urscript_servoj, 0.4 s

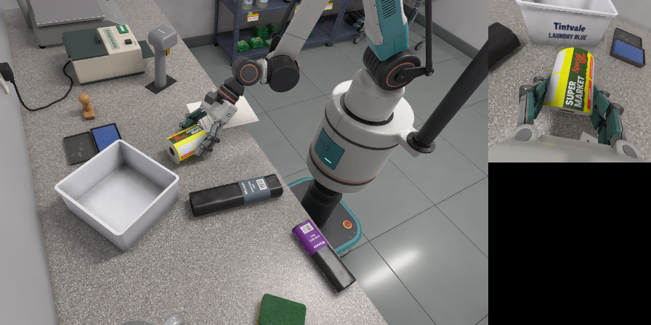R joints 19 34 163 26 52 142, 629 -111 38, 70 13 -71, 18 -98 0, 79. Torso joints 141. Camera 888 479 732, -40 -51 -77, -86 50 12
servoj([0.3279, 0.5893, 2.8417, 0.4549, 0.9022, 2.4699])
rq_move(88)
set_torso([0.141])

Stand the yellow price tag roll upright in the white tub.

servoj([0.3270, 0.5469, 2.8019, 0.4520, 0.9000, 2.4726])
rq_move(113)
